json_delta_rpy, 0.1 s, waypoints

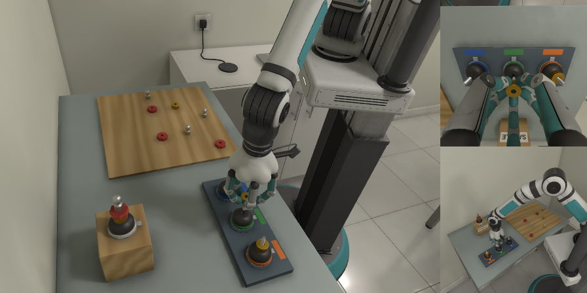R 326 489 108, 0 0 -100, 52 86 0, 21, tips 0 -20 147, 19 -6 147, 10 15 146, -11 15 147, -17 -5 147. Base. Camera 410 992 668, -2 -77 -64, -100 -5 8

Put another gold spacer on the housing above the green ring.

{"arm": {"position": {"x": 0.0, "y": -0.4, "z": -3.2}, "rotation": {"roll": 0.1, "pitch": 0.1, "yaw": 0.4}, "grip": 0.05, "thumb": {"thumb_x": 0.0, "thumb_y": 11.0, "thumb_z": -5.5}, "index": {"index_x": -14.9, "index_y": 5.5, "index_z": -8.0}, "middle": {"middle_x": -8.4, "middle_y": -12.5, "middle_z": -8.1}, "ring": {"ring_x": 10.8, "ring_y": -15.3, "ring_z": -10.4}, "little": {"little_x": 17.4, "little_y": 4.0, "little_z": -9.7}}, "base": {"forward": 0.0, "left": 0.1, "turn_left": 0.0}}
